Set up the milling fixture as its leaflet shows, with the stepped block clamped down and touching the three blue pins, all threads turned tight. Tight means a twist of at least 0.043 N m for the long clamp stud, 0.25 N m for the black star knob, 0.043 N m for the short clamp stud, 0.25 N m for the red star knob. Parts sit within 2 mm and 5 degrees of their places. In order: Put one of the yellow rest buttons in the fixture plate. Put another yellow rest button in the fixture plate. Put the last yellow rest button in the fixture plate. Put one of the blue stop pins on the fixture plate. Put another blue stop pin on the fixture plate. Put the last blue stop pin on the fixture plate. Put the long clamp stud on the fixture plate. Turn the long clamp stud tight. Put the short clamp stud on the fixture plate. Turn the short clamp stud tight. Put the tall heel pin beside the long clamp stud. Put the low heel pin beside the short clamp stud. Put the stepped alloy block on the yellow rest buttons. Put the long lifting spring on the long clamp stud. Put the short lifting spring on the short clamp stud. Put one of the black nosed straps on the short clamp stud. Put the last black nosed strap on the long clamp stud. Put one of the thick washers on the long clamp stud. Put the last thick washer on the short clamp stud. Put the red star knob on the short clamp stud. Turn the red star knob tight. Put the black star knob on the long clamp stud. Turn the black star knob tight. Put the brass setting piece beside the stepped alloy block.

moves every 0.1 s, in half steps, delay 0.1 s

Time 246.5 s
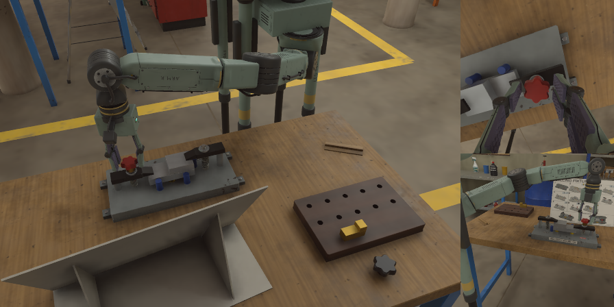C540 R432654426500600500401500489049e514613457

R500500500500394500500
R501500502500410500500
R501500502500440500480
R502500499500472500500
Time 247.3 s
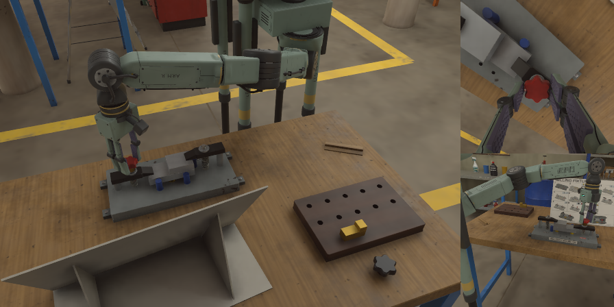C540 R432654426500600500445500416040e515611458

R499500498500518500500
R499500498500550500500
R499500498500582500500
R499500498500606500500
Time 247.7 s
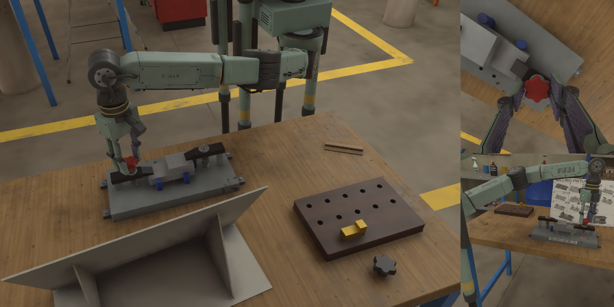C540 R432654426500600500433500425040e514611458

R499500498500616500500
R497500499500620500500
R497500499500620500500
R497500499500622500500
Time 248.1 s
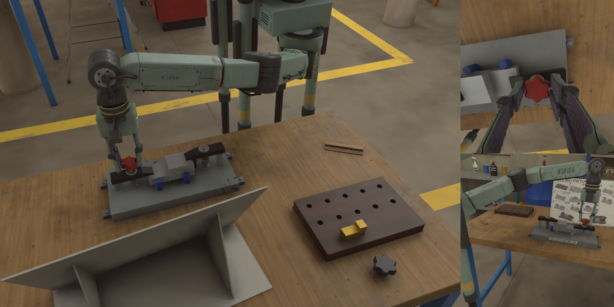C540 R432654426500600500400500494040e514613457

R498500501500620500500
R498500501500620500500
R498500501500620500500
R498500501500620500500
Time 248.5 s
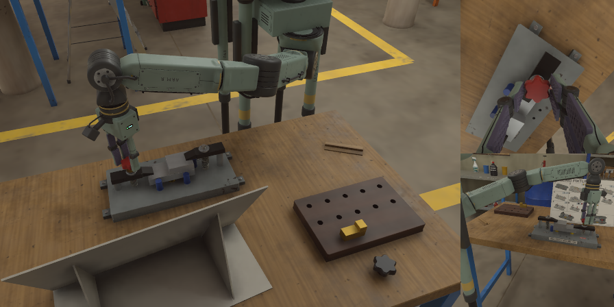C540 R432654426500600500431500572040e514615457

R500500500500622500500
R500500500500622500500
R500500500500620500500
R500500500500618500500
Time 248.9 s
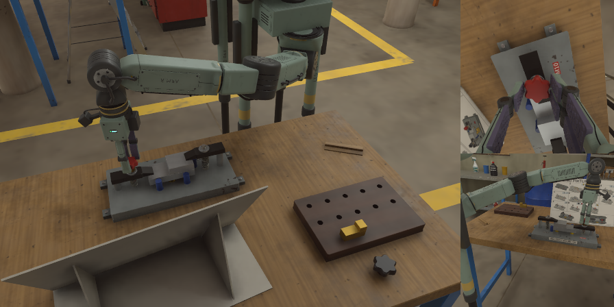C540 R432654426500600500509500600040e514616456

R500500500500618500500
R500500500498622501500
R500500500498618501500
R500500500500620500500
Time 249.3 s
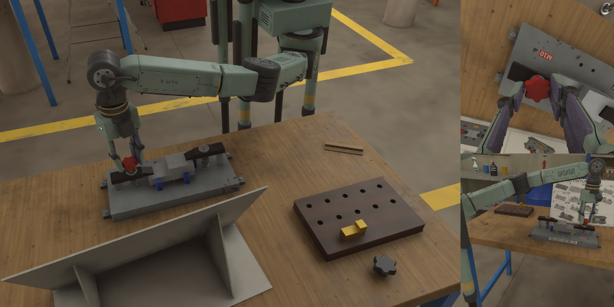C540 R432654426500600500581500559040e513617456

R500500500500620500500
R502500499500620500500
R502500499500620500500
R502500499500620500500
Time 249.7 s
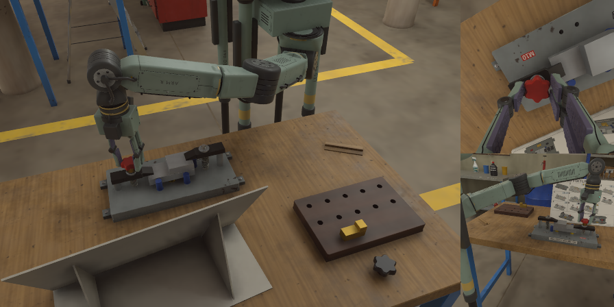C540 R432654426500600500597500477040e513618456

R501500497500608500500
R499500498500586500500
R499500498500558500500
R499500498500526500500
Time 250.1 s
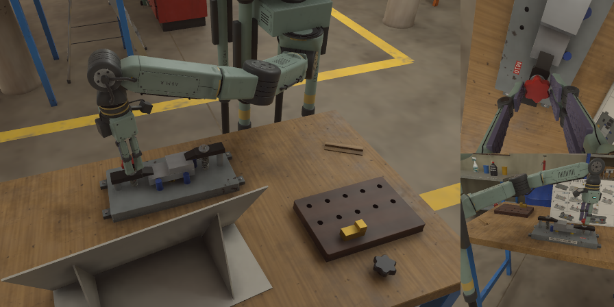C540 R432654426500600500555500417040e513619456

hold
hold
R500500500500500500510
R500500500500500500509
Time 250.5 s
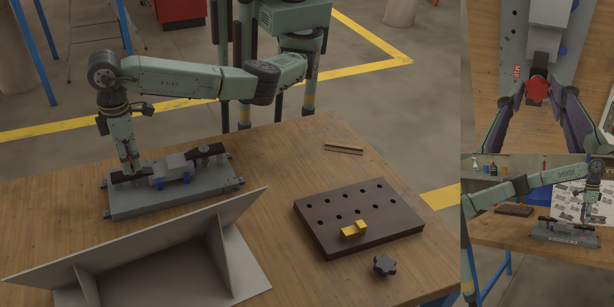C540 R432654426500600500545500411040e513619456

hold
hold
R500500500500494500500
R500500500500466500500
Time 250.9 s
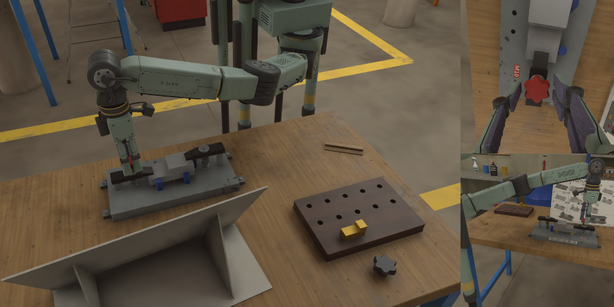C540 R432654426500600500545500411049e513619456

R500500500500434500500
R500498500500406500500
R500500500500388500500
R498500501500380500500
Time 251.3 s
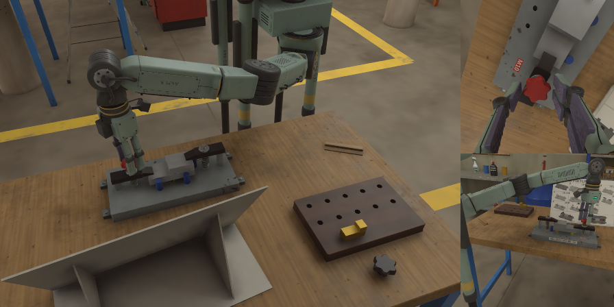C540 R432654426500600500577500436049e513619456

R498500501500380500500
R498500501498380501500
R500500500498382501500
R500500500500380500500
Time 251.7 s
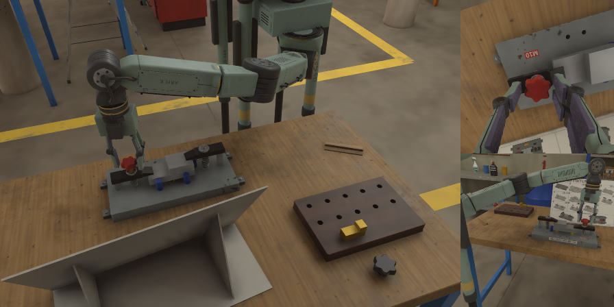C540 R432654426500600500599500516049e513617456

R497500499500380500500
R497500499500380500500
R500500500500378500500e500502500
R502500499500380500500
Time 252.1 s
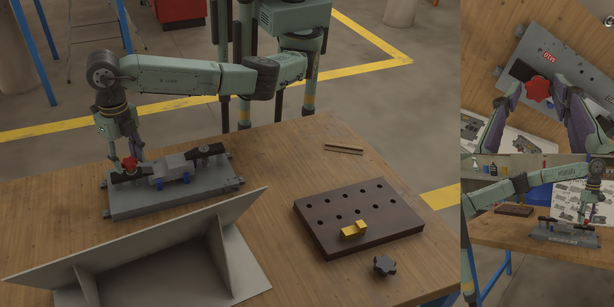C540 R431654426500600500553500585049e513616457

R499500498500382500500
R499500498500380500500
R500500500500378500500
R502500499498382501500
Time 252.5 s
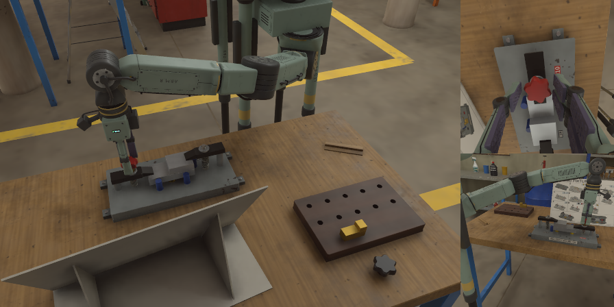C540 R431654426500600500471500596049e513616457

R502500499498380501500
R500500500500378500500
R499498498500378500500
R500500500500380500500
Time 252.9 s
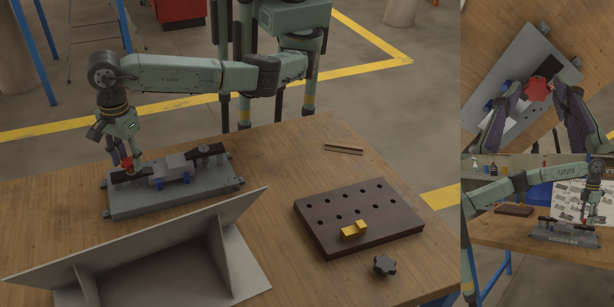C540 R432654426500600500409500541049e514614457

R503500501500380500500
R502500499500378500500
R502500499500384500500
R500500500500402500500
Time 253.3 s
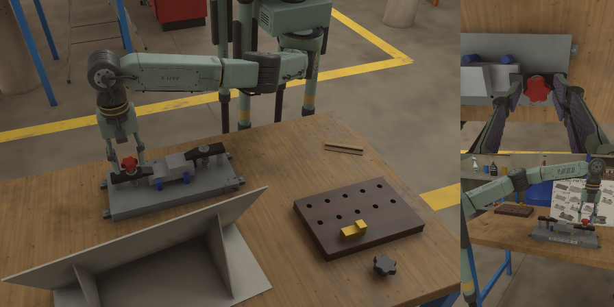C540 R432654426500600500409500458049e514613458

R501500502500426500480
R501500502500458500500
R500500500500484500500
hold
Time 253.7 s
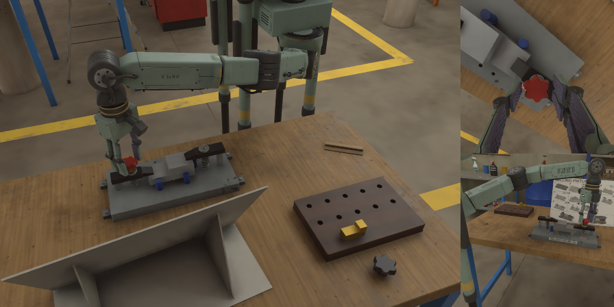C540 R432654426500600500444500417046e514611458

hold
hold
R499500498500506500500
R499500498500534500500
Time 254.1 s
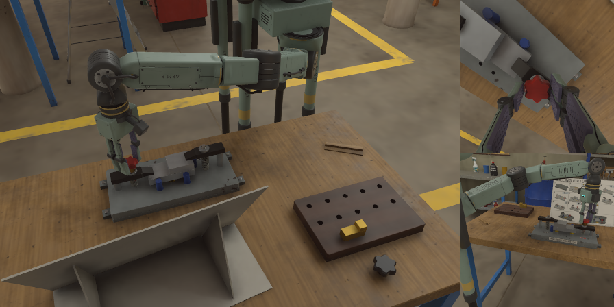C540 R432654426500600500446500416040e514611458

R499500498500566500500
R499500498500596500500
R497500499500612500500
R497500499500622500500
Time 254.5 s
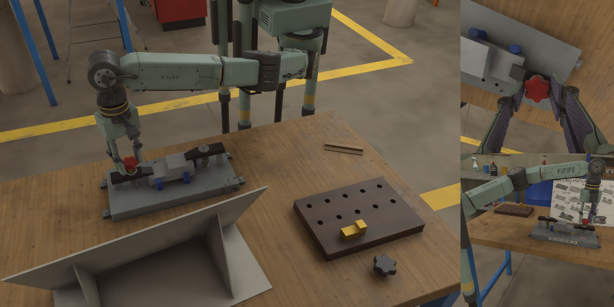C540 R432654426500600500417500444040e514612458

R497500499500622500500
R497500499500622500500
R498500501500620500500
R498500501500620500500
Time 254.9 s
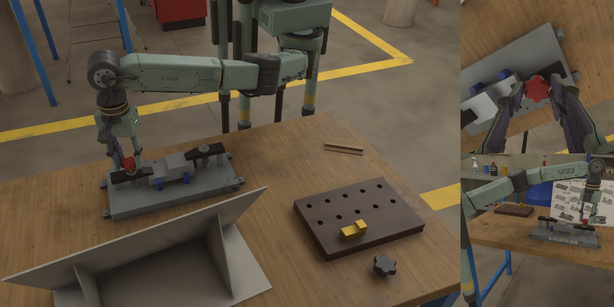C540 R432654426500600500403500526040e514614457

R500500500500622500500
R500500500502620499500
R500500500500622500500
R500500500500620500500
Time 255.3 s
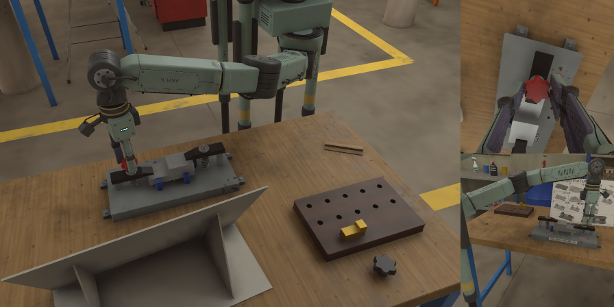C540 R432654426500600500456500590040e514616457

R500500500500620500500
R500500500500620500500
R500500500500620500500
R500500500500620500500
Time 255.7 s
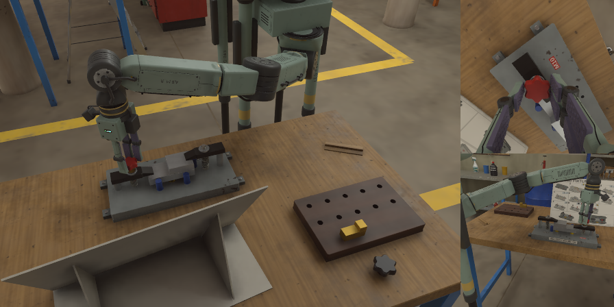C540 R432654426500600500539500592040e514617456

R502500499500618500500
R502500499500622500500
R502500499500624500500
R502500499500620500500
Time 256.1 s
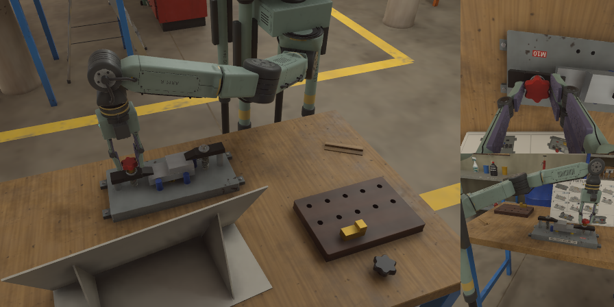C540 R432654426500600500595500530040e514618456

R501500497500620500500
R501500497500618500500
R501500497500616500500
R501500497500600500500
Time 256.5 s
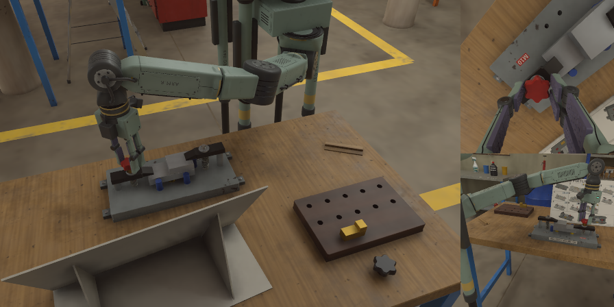C540 R432654426500600500586500449040e513619456

R499500498500576500500
R499500498500542500500
hold
hold
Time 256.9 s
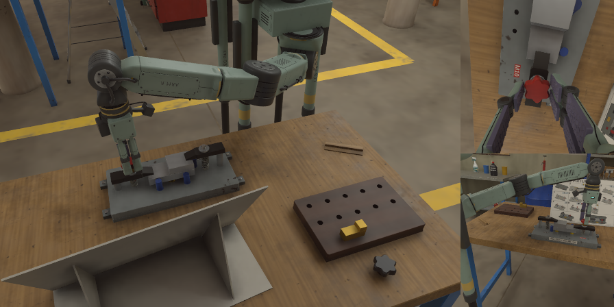C540 R432654426500600500546500411040e513619456

R499500498500500500500
hold
hold
R499500498500498500510
R499500498500498500509
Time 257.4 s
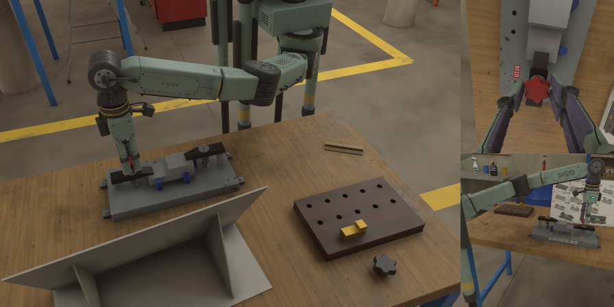C540 R432654426500600500545500411040e513619456

hold
hold
R500500500500494500500
R500500500500468500500
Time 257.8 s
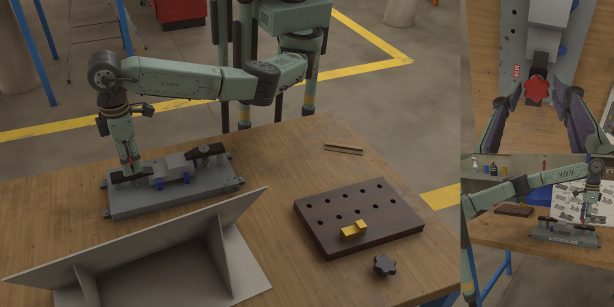C540 R432655426500600500546500411049e513619456

R500500500500434500500
R501498502500404500500
R499500503500390500500
R498500501500384500500
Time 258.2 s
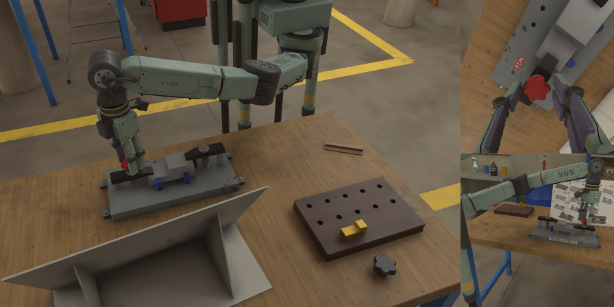C540 R432654426500600500583500444049e513619456

R498500501500378500500
R500500500500380500500
R500500500500380500500
R499500498500378500500
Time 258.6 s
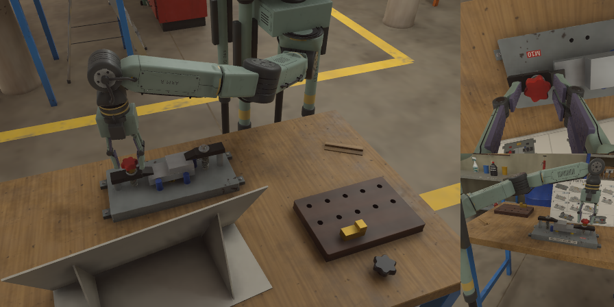C540 R432654426500600500597500526049e514618456

R497500499500380500500
R498500501500382500500
R500500500500380500500e497500499
R500500500500380500500
